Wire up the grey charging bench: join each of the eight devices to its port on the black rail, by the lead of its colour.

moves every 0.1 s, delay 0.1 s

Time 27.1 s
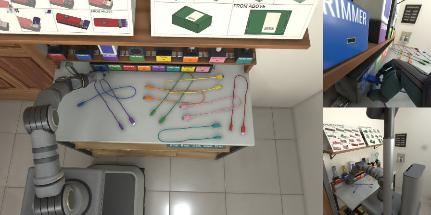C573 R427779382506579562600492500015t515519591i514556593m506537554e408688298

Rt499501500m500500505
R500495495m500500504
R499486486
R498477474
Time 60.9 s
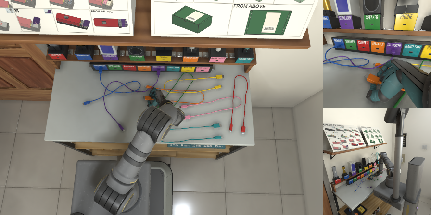C573 R484786350435575510515500599012t515522590i514557591m505536563e493681294

Ri501495500m500501500
Rt499502500i500495500
Rt499503500i500495500
Rt499500500i500497500
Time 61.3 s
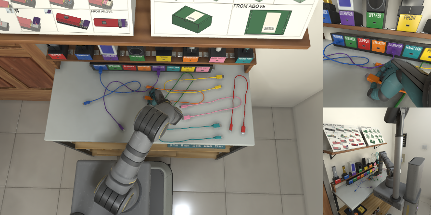C573 R484786350438578509515500599008t515524591i515552592m505537563e493680294

Rt500506497i501493496m500500499
Rt501514493i503487491m500500497
R501492499500501503500t502520489i504483487
R502477498501502509500t501516492i503486491m500500497
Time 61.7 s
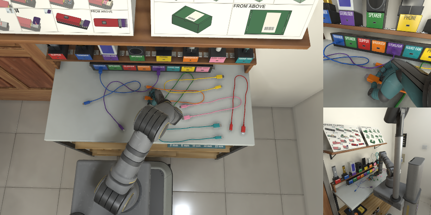C573 R484786350437577509515500599006t515525590i515550591m505537561e493680294

R507464495503506514500t501511495i502490494m500500497
R515459490505514516500t500508497i501492496
R524461487506521515500t501509496i502491495m500500497
R531465487507524515500t501511495i503489494
